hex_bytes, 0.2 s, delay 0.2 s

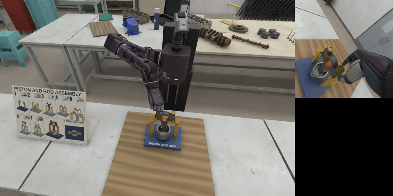R 48 558 520, 0 100 0, 34 0 -94, 17, tips 10 19 104, 12 60 105, 6 37 55, -8 35 49, -18 34 44. Base. Camera 789, 0 68 74, 100 0 0

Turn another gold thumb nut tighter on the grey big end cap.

80E7FE8027FD7FF50ACA480480C8078008008008007FF80D80080080C800800800800800800
